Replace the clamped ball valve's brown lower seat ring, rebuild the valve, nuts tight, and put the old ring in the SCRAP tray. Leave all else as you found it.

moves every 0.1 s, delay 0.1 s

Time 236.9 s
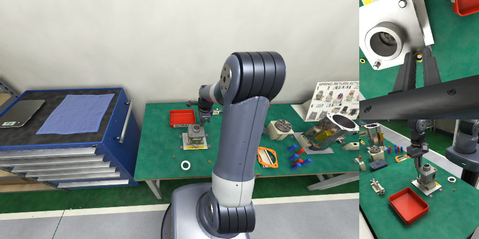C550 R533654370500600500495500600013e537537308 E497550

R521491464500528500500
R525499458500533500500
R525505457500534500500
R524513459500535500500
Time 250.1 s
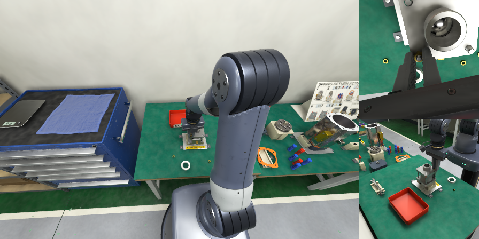C551 R514659351500600499596500528012e527535298 E497550

R500499500500445500500
R500499500500445500500
R500499500500445500500
R500499500500444500500
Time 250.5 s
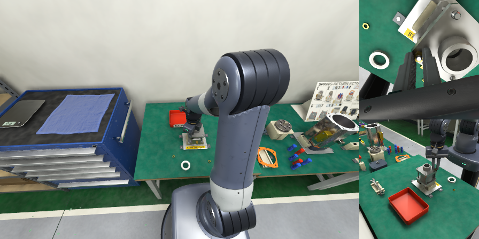C550 R517657353500600500544500590012e531533299 E497550

R500499500501445500500
R500499500501444500500
R500499500500445500500
R500499499500445500500
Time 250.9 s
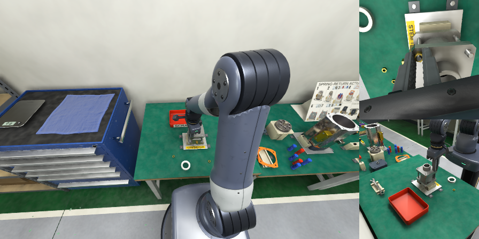C550 R517657353500600500462500593012e531533299 E497550

R500499499500445500500
R500499499500445500500
R500499499500451500500
R500499499500461500510
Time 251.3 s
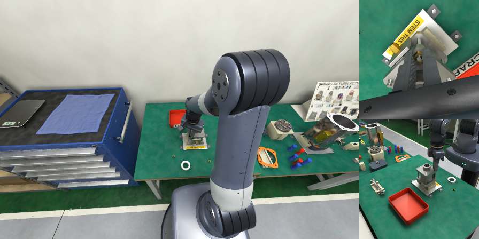C550 R517657353500600500406500535012e531533299 E497550

R500499499500477500507
hold
hold
R501500500
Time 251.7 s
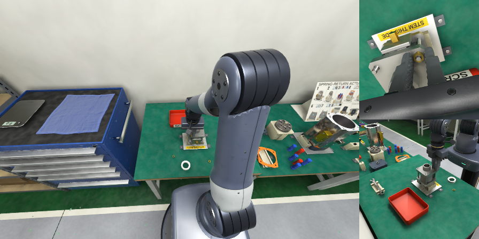C550 R517656353500600500400500498019e531533299 E497550

hold
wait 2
R501500499500523500500
R501500499500546500500
R500499499500554500500
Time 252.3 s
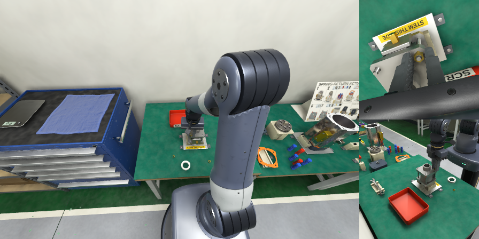C550 R517657353500600500401500512019e531533299 E497550

R500499500500556500500
R500499500501556500500
R501500500501555500500
R501500499500555501500
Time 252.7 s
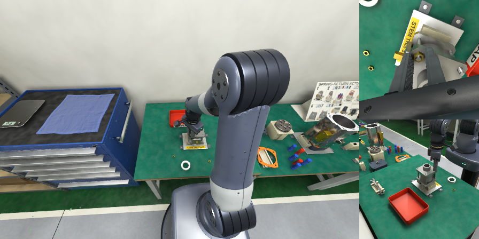C550 R517656353500600500441500581019e531533299 E497550

R501500499500555501500
R501499499500556500500
R500499500500556500500
R500500500500555501500
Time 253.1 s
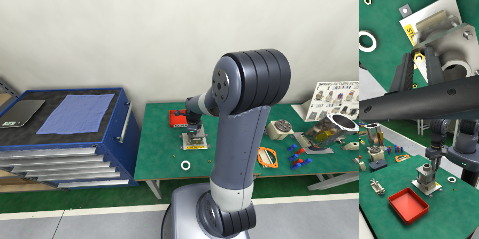C550 R517657353500600500521500598019e531533299 E497550

R500500499500555501500
R501499499500555500500
R501499500500555500500
R501500500500555501500
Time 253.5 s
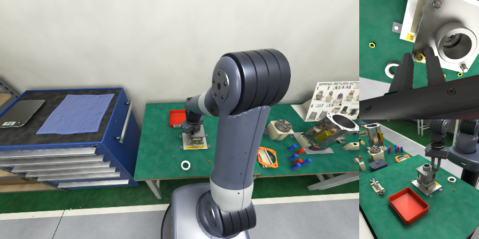C550 R517656353500600500586500550019e531533299 E497550

R501500499500556501500
R500500499500556500500
R500499500500555500500
R500499500500555501500
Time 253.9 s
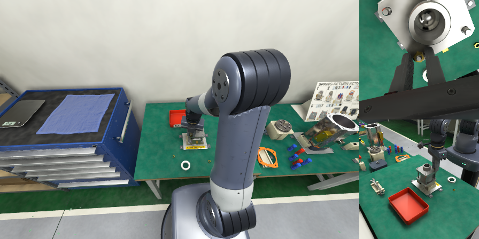C550 R517657353500600500595500469019e531533299 E497550

R501499499500555501500
R501500499500555500500
R501500500500556500500
R500500500500555500500
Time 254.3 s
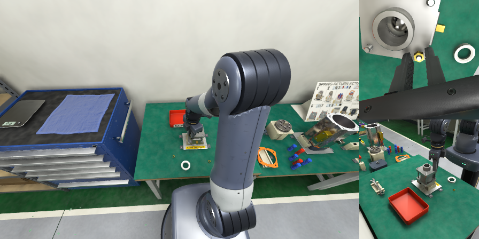C550 R517657353500600500542500409019e531533299 E497550

R500499499500554500500
R500499499500548500500
R501500500501540501500
R501500500501523501500
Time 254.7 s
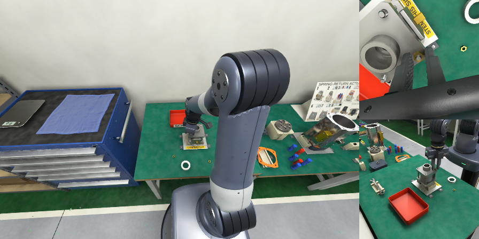C550 R517656353500600500465500406019e531533299 E497550

R501499499500508500500
hold
R500500500500500500490
hold
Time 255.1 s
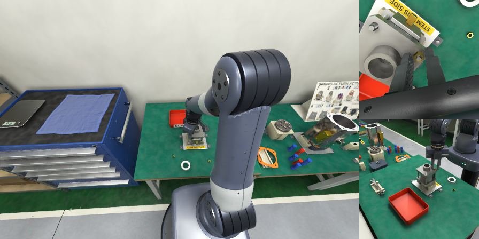C550 R517656353500600500446500416019e531533299 E497550

hold
hold
R501499499500496500500
R501499499500476500497
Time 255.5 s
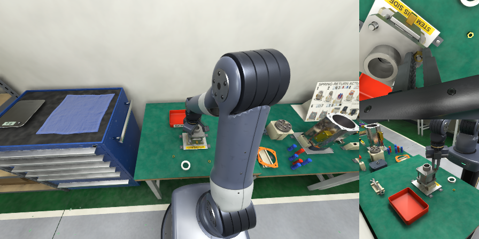C550 R517657353500600500446500416013e531533299 E497550

R501499499500456500497
R501499499500446500497
R501499499500445500506
R501499500500445499500
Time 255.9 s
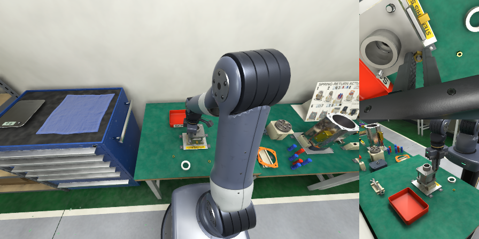C550 R517657353499600500498500400013e531533299 E497550

R501499500500444499500
R501499500500444500500
R501499500500445500500
R501499500500445500500
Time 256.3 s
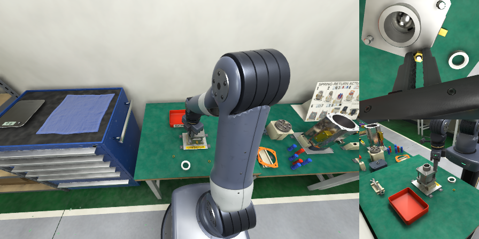C550 R514658351500600500572500431012e527535298 E497550

R501499500501445500500
R500499500501445500500
R500499500500444500500
R500499500500444499500
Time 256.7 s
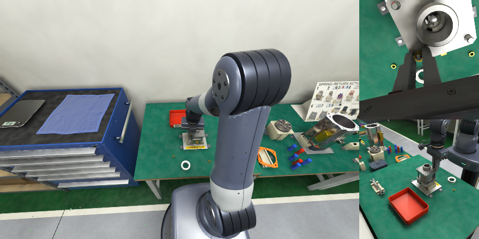C550 R514658351500600500600500507012e527535298 E497550

R500499500500444500500
R500499500500444500500
R500499500501445500500
R500499500501444500500
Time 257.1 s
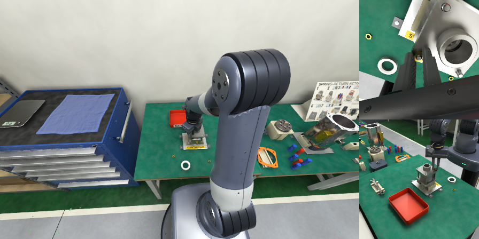C550 R517656353500600499561501579012e531533299 E497550

R500499500500445500500
R500499500500444500500
R500499500500444500500
R500499499500445500500
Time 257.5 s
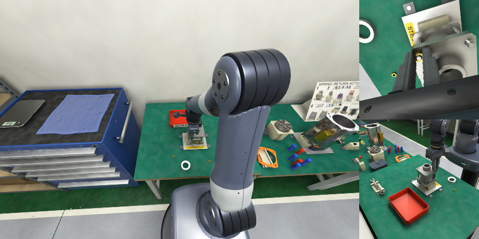C550 R517656353500600500483500599012e531533299 E497550

R500499499500445500500
R500499499500444500500
R500499499500446500500
R500499499500452500500
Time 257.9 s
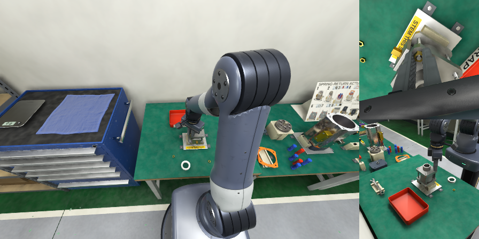C550 R517656353500600500415500553012e531533299 E497550

R500499499500460500510
R500499499500477500507
hold
R501500499500499500500
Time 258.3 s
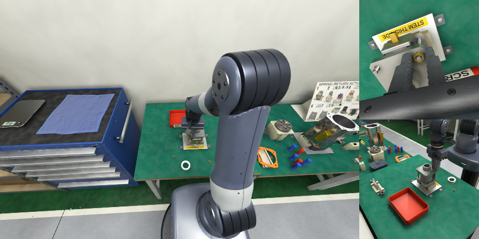C550 R517656353500600500400500499019e531533299 E497550

hold
hold
hold
R500499500500523500500
R500499500500546500500
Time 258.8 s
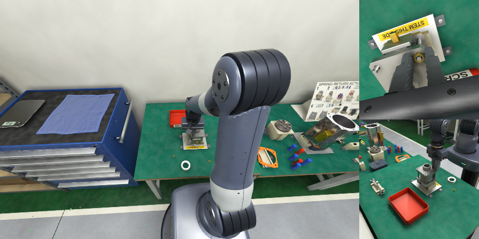C550 R517656353500600500400500502019e531533299 E497550

R501500500500555500500
R501500499500556500500
R501500499501556500500
R500499500501555500500
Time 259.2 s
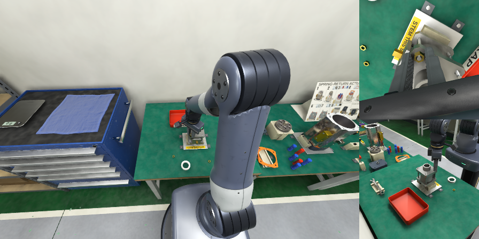C550 R517656353500600500433500574019e531533299 E497550

R500499500500556501500
R501500500500555501500
R501500499500555500500
R500499499500556500500
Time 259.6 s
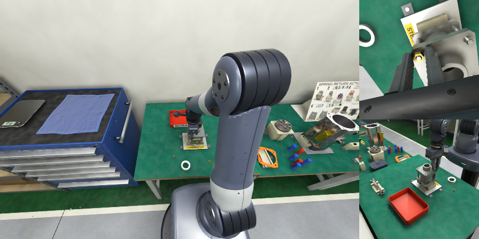C550 R517656353500600500510500599019e531533299 E497550

R500499499500556501500
R501500500500555501500
R501500500500555500500
R501500500500555500500
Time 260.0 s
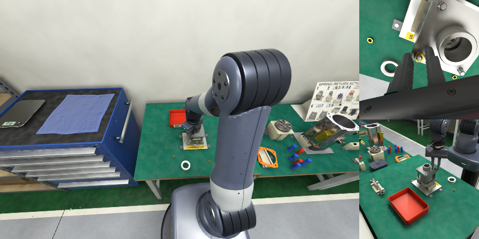C551 R514658352500600500581500558019e527535298 E497550

R500499499500555501500
R500499499500556501500
R501499499500555500500
R501500500500555500500
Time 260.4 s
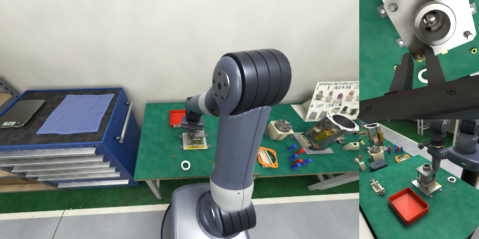C550 R517656353500600500598500480019e531533299 E497550

R500500500500556501500
R500500500500555501500
R501499499500556500500
R501499499500555500500
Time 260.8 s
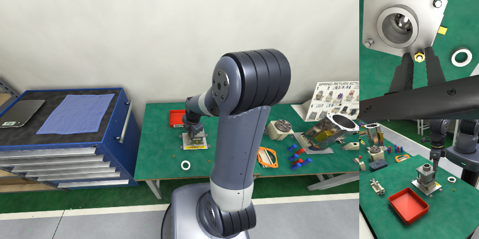C550 R517656353500600500551500414019e531533299 E497550

R500500499500556500500
R500500500500555500500
R501499500500548500500
R501499500500539501500
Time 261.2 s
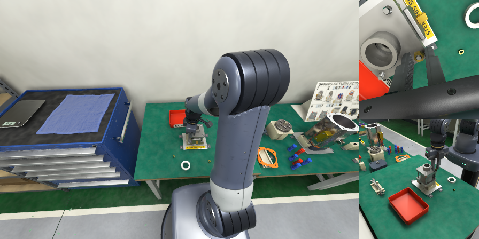C550 R517656353500600500472500404019e531533299 E497550

R501500499501523501500
R501500499500508500500
hold
R500500500500500500490
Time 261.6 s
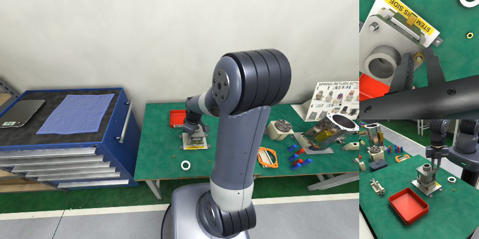C550 R514658351500600500445499416019e527535298 E497550

hold
hold
hold
R501499499500496500497
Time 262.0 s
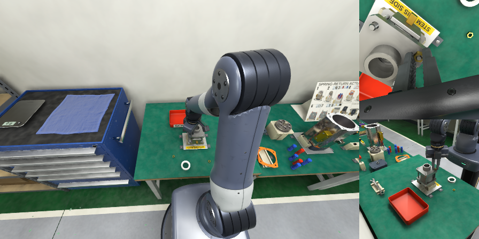C550 R517656353500600500446500416013e531533299 E497550

R501499499500476500497
R501499499500456500497
R501499499500446500497
R501499499500445500497
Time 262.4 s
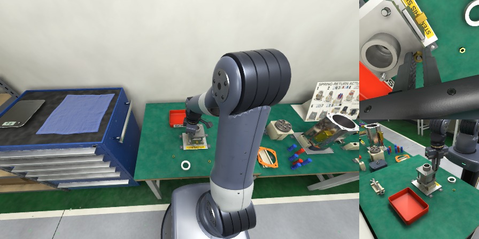C550 R517656353500600500487500401013e531533299 E497550

R501499500500444500497
R501499500501445500497
R500499500501445500497
R500499500500445499506
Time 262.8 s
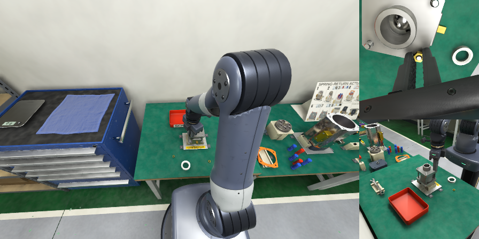C550 R517656353499600500565501424013e531533299 E497550

R500499500500445499500
R500499500500445500500
R500499500500444500500
R500499500500445500500
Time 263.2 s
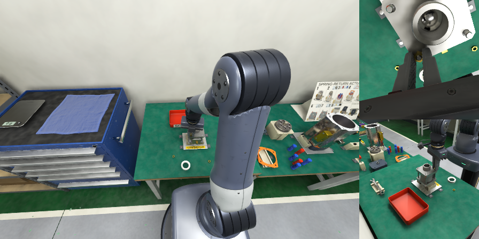C551 R514658351500600500600500496012e527535298 E497550

R500499500500445500500
R500499500500444500500
R500499500500444500500
R500499500500445500500
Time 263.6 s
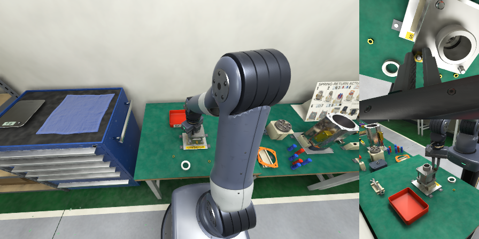C551 R514658351500600500570500572012e527535298 E497550

R500499500500445500500
R500499500501444500500
R500499500501445500500
R500499500500444500500
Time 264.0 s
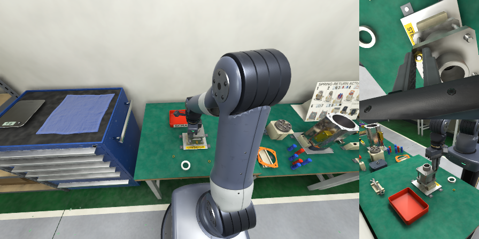C550 R517656353500600500493500600012e531533299 E497550

R500499499500444500500
R500499499500445500500
R500499499500444500500
R500499499500446500500
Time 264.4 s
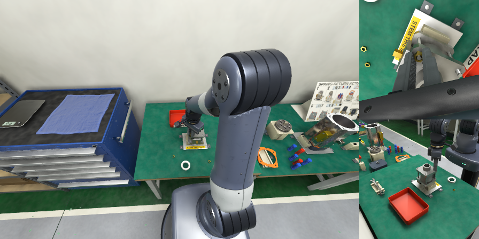C550 R517656353500600500421500562012e531533299 E497550

R500499499500452500500
R500499499500461500510
R500499499500477500507
R500499499500492500500
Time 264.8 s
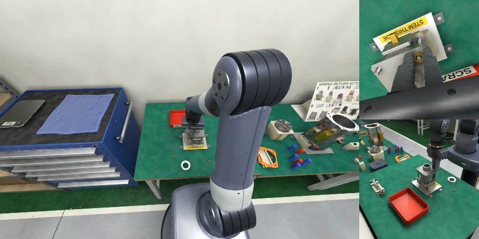C550 R517656353500600500400500501019e531533299 E497550

hold
R501500500500500500500
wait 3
R501500499500523500500
R501500499500546500500
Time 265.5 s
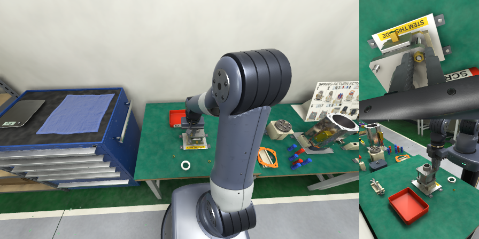C550 R517656353500600500400500498019e531533299 E497550

R500499500500555500500
R500499500500555501500
R501500499500555501500
R501500499500556500500
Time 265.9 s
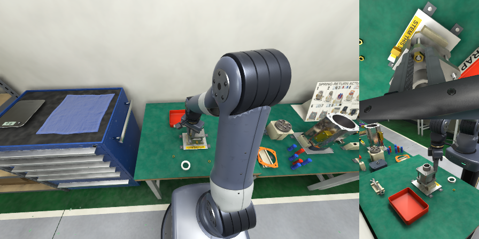C550 R517656353500600500425500567019e531533299 E497550

R500499500500556500500
R500499500500556500500
R501499499500556500500
R501500499500555500500
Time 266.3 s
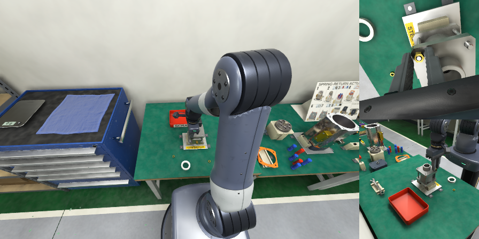C550 R517656353500600500500500600019e531533299 E497550

R500500500500556501500
R500500500500556501500
R501499499500555500500
R501499499500555500500
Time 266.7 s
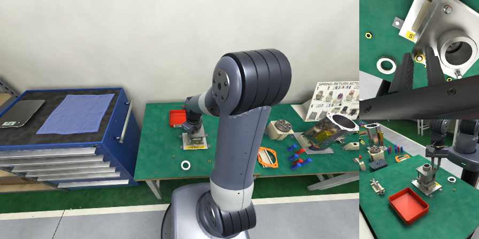C550 R517656353500600500574500567019e531533299 E497550

R500500500500556500500
R501500500500556501500
R501500499500556501500
R501499499500555500500
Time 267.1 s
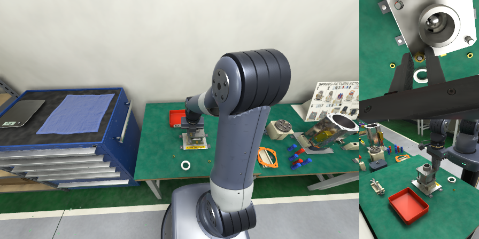C550 R517656353500600500599500490019e531533299 E497550

R500499500500555500500
R500499500500555500500
R501500499500555500500
R501500499500556500500
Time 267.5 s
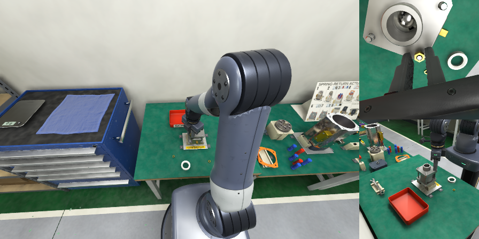C550 R517656353500600500560500420019e531533299 E497550

R500500500500555501500
R500499500501555501500
R501499499500549500500
R501499499500539500500
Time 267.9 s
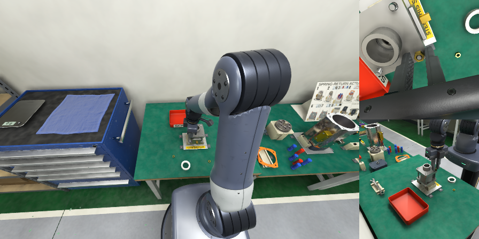C550 R517656353499600500481500402019e531533299 E497550

R500500500500523500500
hold
hold
R501500499500500500490
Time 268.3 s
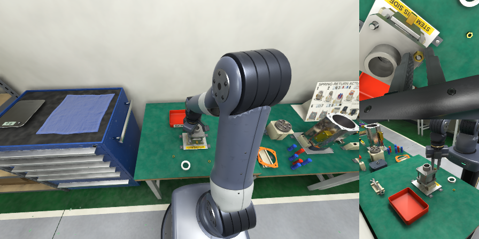C550 R517656353500600500446500416019e531533299 E497550

hold
R501499500
hold
R500499499500496500500
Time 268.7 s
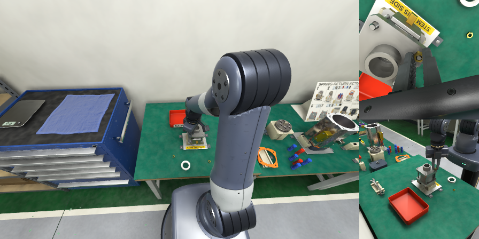C550 R517656353500600500446500416013e531533299 E497550

R500499499500477500497
R500499499500456500497
R501499499500446500497
R501499499500444500506
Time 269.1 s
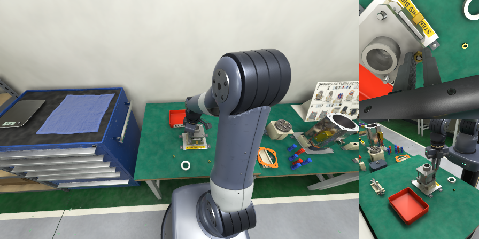C550 R517656353500600500477500403013e531533299 E497550

R501499500500444500500
R501499500500444500500
R500499500500445500500
R500499500500445500500
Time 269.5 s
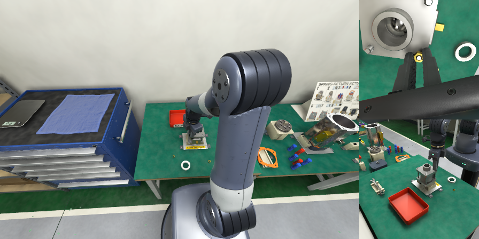C550 R517656353500600500557500418012e531533299 E497550

R500499500500445500500
R500499500500444500500
R500499500501445500500
R500499500501444500500
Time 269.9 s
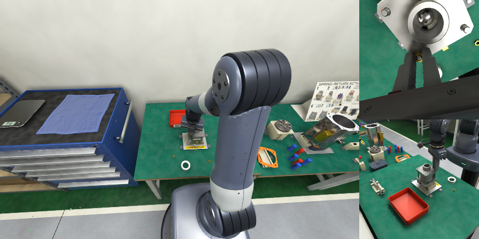C551 R514658351500600499599500486012e527535298 E497550

R500499500500445500500
R500499500500445500500
R500499500500444500500
R500499500500444500500
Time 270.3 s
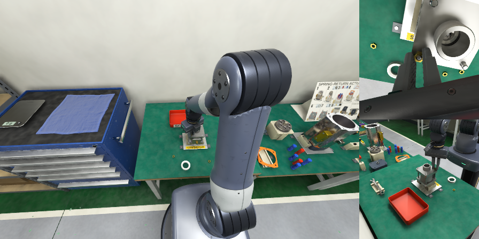C551 R514658351500600500577501564012e527535298 E497550

R500499500501444500500
R500499500501445500500
R500499500500444500500
R500499500500444500500
